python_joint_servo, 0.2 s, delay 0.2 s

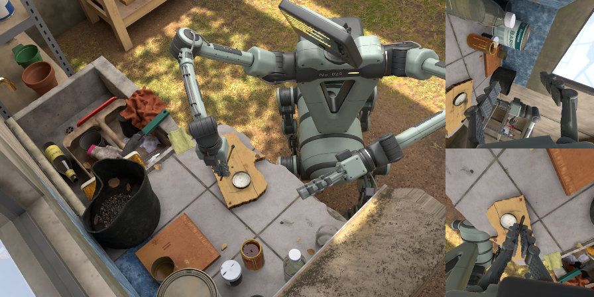R joints -18 130 25 91 131 -93 22, 483 -381 144, -5 6 -100, -10 -99 -5, 5. L joints 123 28 -108 93 -26 12 -97, 629 -143 269, 38 -90 -21, 53 3 85, 88. Torso joints 280. Camera 1181 -175 1303, -55 -15 -82, -5 99 -14
right.servo_j([-0.316, 2.262, 0.439, 1.596, 2.295, -1.618, 0.391])
right.gripper.move(0.005)
left.servo_j([2.139, 0.490, -1.881, 1.623, -0.452, 0.207, -1.686])
left.gripper.move(0.088)
torso.move(0.280)

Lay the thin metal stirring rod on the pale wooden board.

right.servo_j([-0.424, 2.254, 0.358, 1.584, 2.348, -1.753, 0.394])
right.gripper.move(0.000)
left.servo_j([2.138, 0.490, -1.881, 1.623, -0.452, 0.207, -1.686])
